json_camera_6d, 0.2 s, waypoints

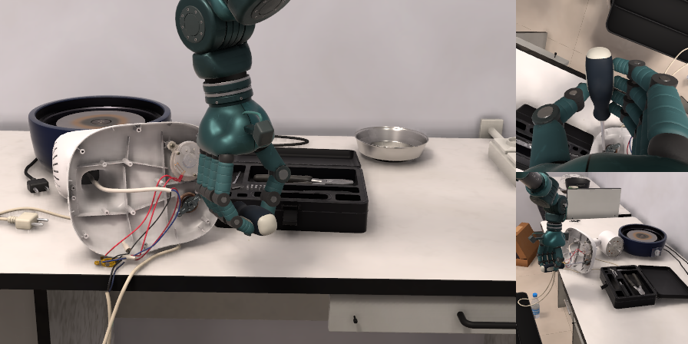R -11 51 1041, 16 95 25, -90 25 -35, 24, tips 0 -23 145, 35 18 146, 12 19 146, -12 18 146, -35 16 146. Camera 510, 2 -94 -33
{"arm": {"position": [-0.011, 0.051, 1.041], "rotation": [0.400, 0.165, -0.902, -0.902, 0.247, -0.354], "gripper": 0.024, "thumb": [0.000, -0.023, 0.145], "index": [0.035, 0.018, 0.146], "middle": [0.012, 0.019, 0.146], "ring": [-0.012, 0.018, 0.146], "little": [-0.035, 0.016, 0.146]}}

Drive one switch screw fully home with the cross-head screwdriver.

{"arm": {"position": [-0.012, 0.052, 1.041], "rotation": [0.402, 0.168, -0.900, -0.864, 0.393, -0.313], "gripper": 0.009, "thumb": [0.000, 0.004, 0.133], "index": [0.035, 0.006, 0.142], "middle": [0.012, 0.005, 0.140], "ring": [-0.012, 0.007, 0.142], "little": [-0.035, 0.006, 0.143]}}
